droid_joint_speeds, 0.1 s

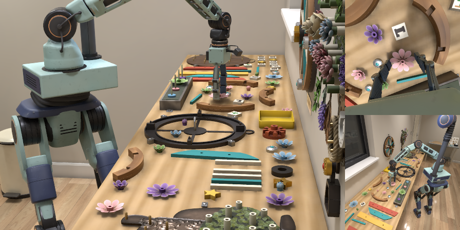R joints -68 60 29 75 -32 53 66, 87 601 836, 0 0 -100, 62 -79 0, 79. Torso joints 373. Base. Camera 1780 -581 1368, -83 47 -29, 50 86 -3

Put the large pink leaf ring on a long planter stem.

[0.07, -0.49, 0.09, 0.29, 0.17, 0.17, 0.05, 0.45, -0.002, 0.000, 0.000, 0.00]
